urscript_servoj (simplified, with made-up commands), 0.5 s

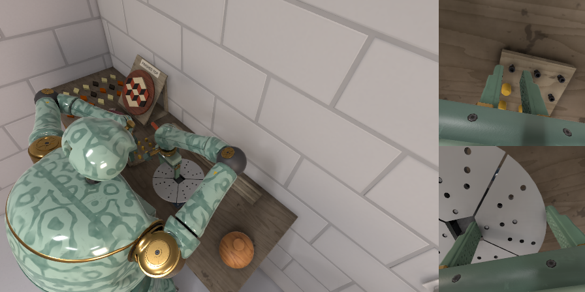R joints 116 3 -107 102 127 -85 127, 397 49 117, 0 1 -100, 13 99 1, 87. L joints 95 68 -100 136 106 -97 84, 360 266 55, 0 0 -100, 24 97 0, 24. Torso joints 259. Base. Camera -29 -420 992, 58 33 -75, 59 -80 10
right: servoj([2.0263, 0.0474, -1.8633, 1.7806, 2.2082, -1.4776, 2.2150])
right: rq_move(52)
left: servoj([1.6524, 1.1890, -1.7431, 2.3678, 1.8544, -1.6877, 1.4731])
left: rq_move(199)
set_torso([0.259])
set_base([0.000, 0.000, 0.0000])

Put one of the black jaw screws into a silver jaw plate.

right: servoj([2.0649, 0.0659, -1.8445, 1.7913, 2.2571, -1.4997, 2.2084])
right: rq_move(25)
left: servoj([1.5930, 1.1739, -1.7558, 2.3386, 1.7727, -1.6407, 1.4521])
set_base([0.000, 0.000, 0.0001])
